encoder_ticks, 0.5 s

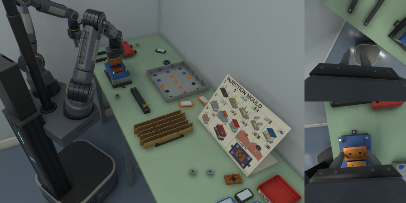R joints -34 42 -19 96 8 38 -48, 500 -9 122, 14 26 -96, 87 -48 0, 72. L joints 7 21 4 103 -25 58 11, 442 271 156, 0 -1 -100, 0 -100 1, 30. Torso joints 503. Base. Camera -502 -1065 1058, 59 44 -67, 60 -80 0
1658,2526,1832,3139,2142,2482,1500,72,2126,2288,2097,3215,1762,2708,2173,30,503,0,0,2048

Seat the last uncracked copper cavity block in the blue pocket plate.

1663,2526,1833,3140,2142,2478,1496,62,2126,2288,2097,3215,1762,2708,2173,30,503,0,0,2048
